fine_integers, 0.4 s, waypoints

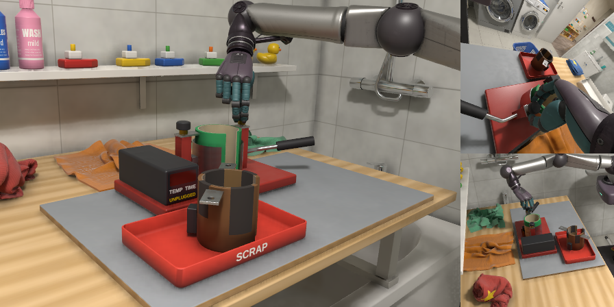R 627 221 158, 1 0 -100, -73 68 0, 25, tips 15 26 124, 24 67 126, 7 65 126, -10 41 66, -21 39 60. Camera -112 792 324, 78 -57 -26, -59 -81 4
62659,22137,15809,-12469,28765,36,2548,1498,2572,12418,2413,6703,12556,673,6538,12563,-979,4059,6591,-2097,3913,5986

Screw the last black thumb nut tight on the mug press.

62554,21979,15801,-13059,28600,18,818,1576,3721,12136,2312,6040,12372,570,5919,12335,-979,4059,6291,-2097,3913,5686
